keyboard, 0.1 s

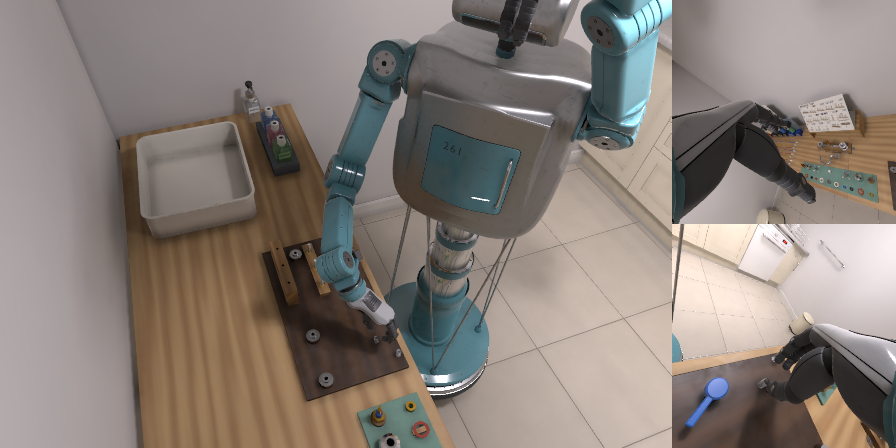R 102 1065 602, 5 100 -4, 81 -7 -58, 31, tips 15 24 124, 24 69 125, 6 70 126. L 214 266 556, -9 98 -16, 46 19 87, 96, tips 15 12 123, 21 -106 124, 4 -106 125. Base. Camera 1133, 0 75 66, 100 0 0

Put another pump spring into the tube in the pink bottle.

R> f8 q1 x9
